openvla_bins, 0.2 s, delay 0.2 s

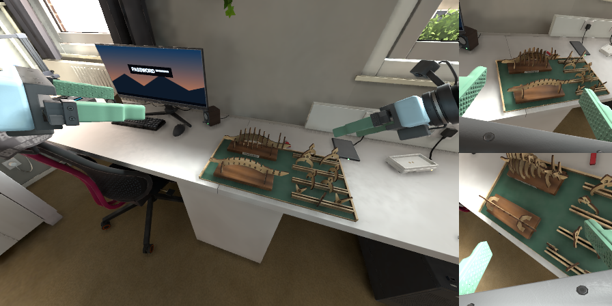R 305 -53 382, -48 21 85, 86 -6 50, 110. L -181 -84 249, 60 -18 78, 76 43 -49, 110. Base. Camera 1181, 0 -76 -65

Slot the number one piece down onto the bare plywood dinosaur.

139 128 131 132 140 118 255 128 128 128 128 128 128 255 128 128 128
